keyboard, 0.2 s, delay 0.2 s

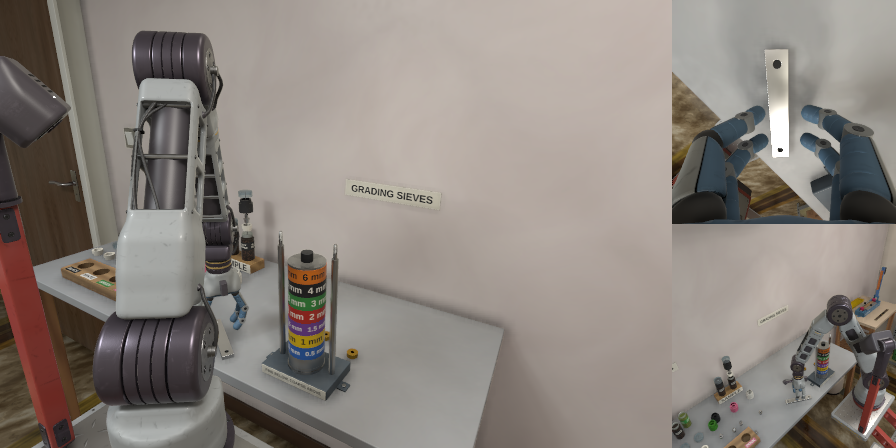R -267 551 829, 0 100 -1, 89 0 46, 40, tips 19 -28 147, 18 27 147, -18 27 147, -18 -28 147. Base. Camera 599, 1 32 95, 100 -3 0

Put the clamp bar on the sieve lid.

-
